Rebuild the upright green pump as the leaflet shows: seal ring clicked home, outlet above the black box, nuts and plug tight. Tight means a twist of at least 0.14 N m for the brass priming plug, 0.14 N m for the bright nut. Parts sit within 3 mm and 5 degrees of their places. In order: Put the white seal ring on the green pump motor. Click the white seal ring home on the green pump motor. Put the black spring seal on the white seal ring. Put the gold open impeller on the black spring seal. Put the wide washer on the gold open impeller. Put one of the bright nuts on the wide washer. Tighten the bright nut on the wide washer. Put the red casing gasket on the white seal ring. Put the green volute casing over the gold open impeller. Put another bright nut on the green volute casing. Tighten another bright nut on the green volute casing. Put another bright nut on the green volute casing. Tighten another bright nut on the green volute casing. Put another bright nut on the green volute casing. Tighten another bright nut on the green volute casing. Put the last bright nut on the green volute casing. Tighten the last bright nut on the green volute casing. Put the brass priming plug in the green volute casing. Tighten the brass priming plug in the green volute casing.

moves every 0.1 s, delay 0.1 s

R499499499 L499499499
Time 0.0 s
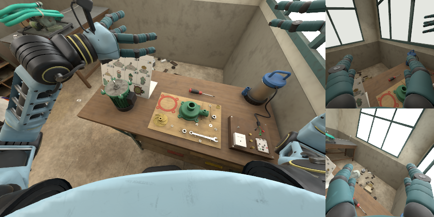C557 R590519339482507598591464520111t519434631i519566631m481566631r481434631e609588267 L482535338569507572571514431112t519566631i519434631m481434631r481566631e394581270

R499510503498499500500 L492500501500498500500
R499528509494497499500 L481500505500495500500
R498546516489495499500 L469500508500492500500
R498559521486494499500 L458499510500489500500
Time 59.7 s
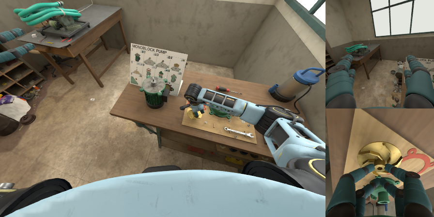C557 R558645339536593511481496598018t519483629i519517630m481505631r481496631e597582287 L388535331489507599599514510112t519566631i519434631m481434631r481566631e388590229

R492456518511537514500
R489458525510540515500e490498509
R485460530509541515500
R483463534508541515500
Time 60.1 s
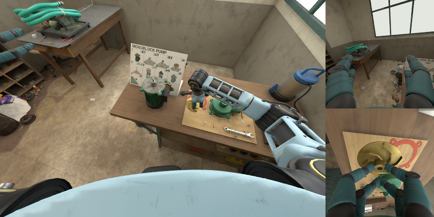C557 R554630347525597509528484595018t519483629i519517630m481505631r481496631e596580289 L388535331489507599599514510112t519566631i519434631m481434631r481566631e388590229

R481465536507541514500
R480466539506542514500e473487523
R479466540505542514500e471484524
R479466540504542514500
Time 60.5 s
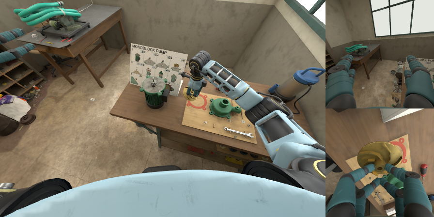C557 R548620359513599506569486571018t519483629i519517630m481505631r481496631e588578296 L388535331489507599599514510112t519566631i519434631m481434631r481566631e388590228

R478467539503542513500
R478467536502542513500
R477467531501543513500
R477466524500543513500
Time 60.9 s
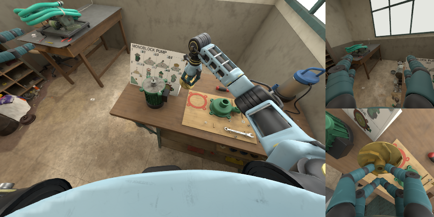C557 R541610371501600504595497532018t519483629i519517630m481505631r481496631e577571303 L388535331489507599599514510112t519566631i519434631m481434631r481566631e388590228

R476466515498543513500
R475466506497542512500
R472468493495542512500
R469471484494542512500t500531482i500455463m500456455
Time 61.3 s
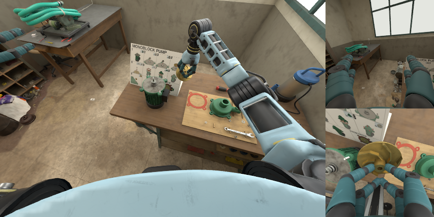C557 R533601375491600503599509491018t519483629i519517630m481505631r481496631e571567306 L388535331489507599599514510112t519566631i519434631m481434631r481566631e388590228

R465476481493542512500e494503500
R461482483491542512500e492500501
R456488488489542512500e486497502
R453492493488542511500
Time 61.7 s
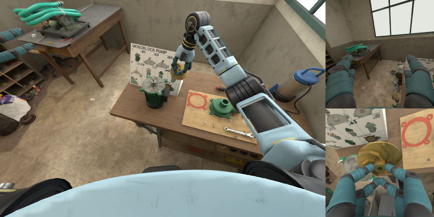C557 R520594370478597502579519442018t519483629i519517630m481505631r481496631e568567306 L388535331489507599599514510112t519566631i519434631m481434631r481566631e388590228

R450496497486541511500
R448499500486541511500
R448501502485540511500
R449502503485538510500
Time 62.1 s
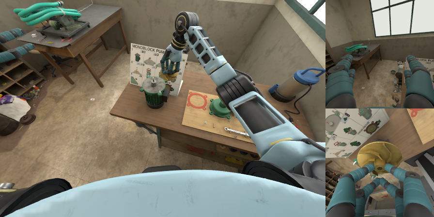C557 R503594370466594499543515411018t519483629i519517630m481505631r481496631e559566307 L388535331489507599599514510112t519566631i519434631m481434631r481566631e389590228

R453502503485534509500
R459502503487530508500
R468501502489524506500
R476500501492518504500
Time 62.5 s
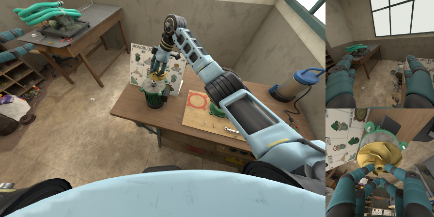C557 R490595371458591498513504401018t519483629i519517630m481505631r481496631e551564307 L388535331489507599599514510112t519566631i519434631m481434631r481566631e389590228

R486500500495512503500
hold
hold
hold
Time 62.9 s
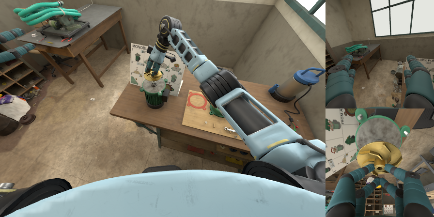C557 R485595372455589498500498400018t519483629i519517630m481505631r481496631e546562307 L388535331489507599599514510112t519566631i519434631m481434631r481566631e389590228

hold
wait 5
R503503497500498500500
R503508497501497500500
R503511497
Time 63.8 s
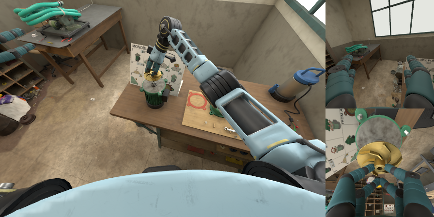C557 R485596372455589498500498400018t519483629i519517630m481505631r481496631e546562307 L388535331489507599599514510112t519566631i519434631m481434631r481566631e389590228

R503510498500498500500
R502509498
R502507498
R501505498t499530483i501455463
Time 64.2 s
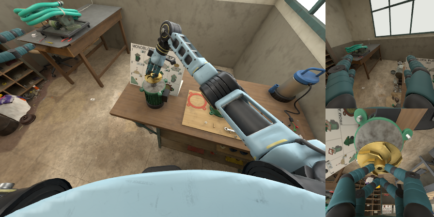C557 R485600372455589497502498400018t519483629i519517630m481505631r481496631e546563306 L388535331489507599599514510112t519566631i519434631m481434631r481566631e389590228

R502504498i501455463
R502503498i501455463
R502503498i501455463
R502502498
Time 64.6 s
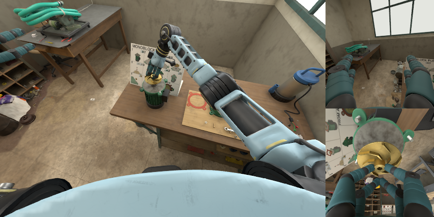C557 R485601372455589497502498400018t518483629i519517630m481505631r481496631e546564306 L388535331489507599599514510112t519566631i519434631m481434631r481566631e389590228

R502502498
R502501498
hold
hold
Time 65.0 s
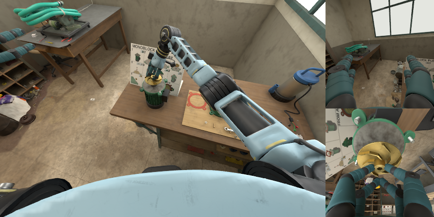C557 R486603372455589497502498400018t518483629i519517630m481505631r481496631e546565306 L388535331489507599599514510112t519566631i519434631m481434631r481566631e389590228

hold
R501501498501498500500
R501504497501495500500
R501506497500494500500
R502507497500494500500
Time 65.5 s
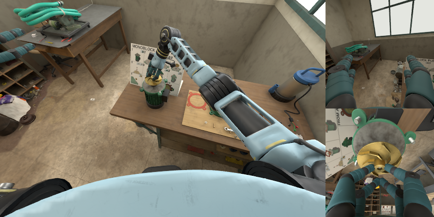C557 R485604372455589497504498400018t518483629i519517630m481505631r481496631e546565306 L388535331489507599599514510112t519566631i519434631m481434631r481566631e389590228

R502506498
R501506497500497500500t500524489i501462475m500462469r500538468
R501504497t500509497i500485494m500485492r500515492
Rt500499500i500501500m500501500r500499500
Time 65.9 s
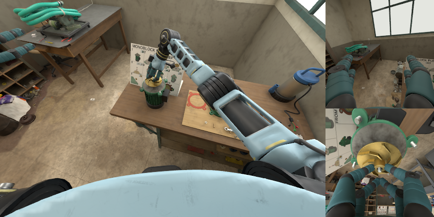C557 R486606372455589494510498400018t518483629i519517630m481505631r481496631e544563306 L388535331489507599599514510112t519566631i519434631m481434631r481566631e389590228

Rt500497500i500503500m500503500r500497500
Rt500496500i500504500m500504500r500496500
hold
R502500499i500503500
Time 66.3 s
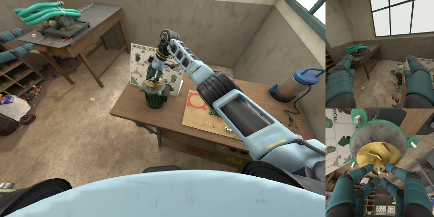C557 R485607372455589494511498401025t518478630i519520630m481509631r481492631e544563306 L388535331489507599599514510112t519566631i519434631m481434631r481566631e389590228

Ri500501500
Rt500501500m500505499r500495499
Rt500504500m500505500
Rt500505500r500496500
